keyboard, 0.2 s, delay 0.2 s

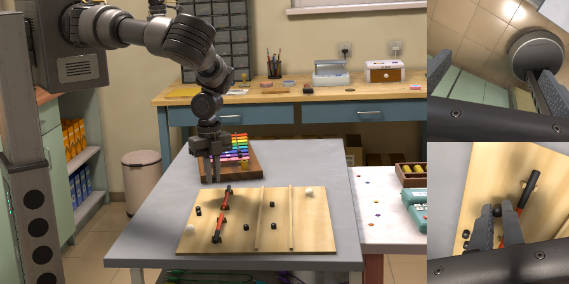R -37 544 1581, 1 100 0, 91 -1 41, 12. L -218 258 2341, 0 100 0, 13 0 -99, 110. Base. Camera 1413, -2 27 96, 100 7 0

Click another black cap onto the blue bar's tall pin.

R> d11 r5 w44 x12
